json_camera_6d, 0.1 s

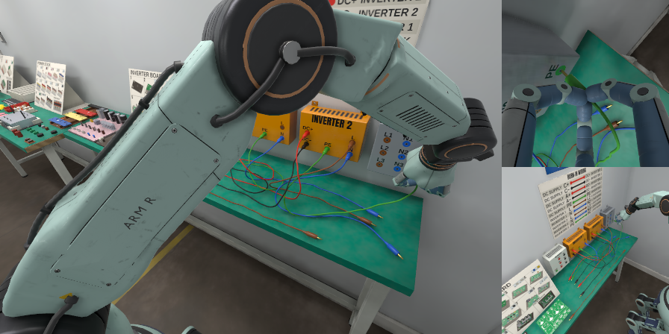R 410 39 582, 35 38 85, -38 89 -24, 0, tips 0 -6 130, 8 3 133, -8 4 133. Camera 519, -6 -81 -58
{"arm": {"position": [0.410, 0.039, 0.582], "rotation": [0.857, 0.238, -0.458, -0.378, 0.893, -0.243], "gripper": 0.000, "thumb": [0.000, -0.006, 0.130], "index": [0.008, 0.003, 0.133], "middle": [-0.008, 0.004, 0.133]}}

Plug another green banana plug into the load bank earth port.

{"arm": {"position": [0.409, 0.039, 0.585], "rotation": [0.856, 0.237, -0.459, -0.377, 0.894, -0.242], "gripper": 0.002, "thumb": [0.000, 0.004, 0.123], "index": [-0.011, -0.007, 0.116], "middle": [0.010, -0.005, 0.117]}}
